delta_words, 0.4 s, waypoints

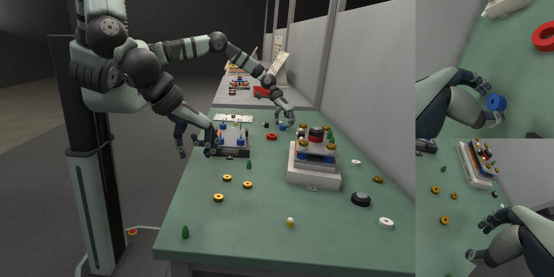R -25 231 503, 0 100 0, 97 0 23, 38, tips 12 14 104, 20 64 105, 5 65 105, -8 34 55. L 339 365 1105, 0 100 -2, -76 1 65, 40, tips 13 -13 105, 20 -65 106, 5 -65 105, -8 -34 55. Base. Camera 1248, 0 37 93, 100 -1 0

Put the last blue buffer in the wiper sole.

R near 1 tipaway 0t500500500i500500500m500500500r500500500 L down 10 away 2 tipaway 0 close 15t500492500i500509500m500508500r500500500 B500500500
